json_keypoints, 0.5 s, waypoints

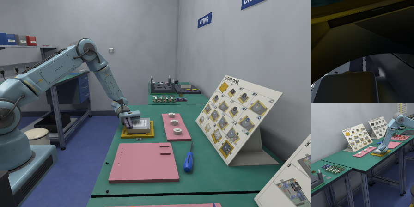R 292 -397 869, -88 -34 -32, 35 -94 2, 5. Base. Camera -508 -496 1219, 96 -3 -29, -3 -100 0
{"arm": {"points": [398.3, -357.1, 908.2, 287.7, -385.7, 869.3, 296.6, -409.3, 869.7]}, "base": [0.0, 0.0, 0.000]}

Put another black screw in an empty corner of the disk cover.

{"arm": {"points": [400.5, -359.2, 907.6, 291.1, -390.4, 868.3, 298.1, -409.1, 868.6]}, "base": [0.1, 0.0, 0.000]}
